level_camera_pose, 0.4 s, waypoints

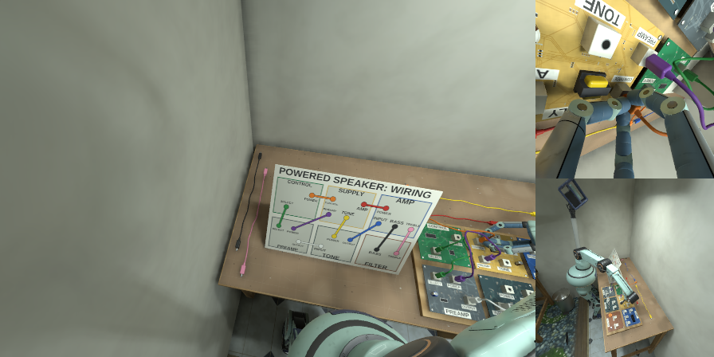R 687 699 217, -64 75 16, -73 -66 17, 1, tips 0 -1 141, 12 5 146, -11 4 146. Base. Camera 754, 0 84 54, 100 0 0
R672675304436575516427434517001t500500500i500500500m500500500 B500500500

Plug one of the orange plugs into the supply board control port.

R672674304436575516427434517012t500492502i505504500m496504500 B499500500
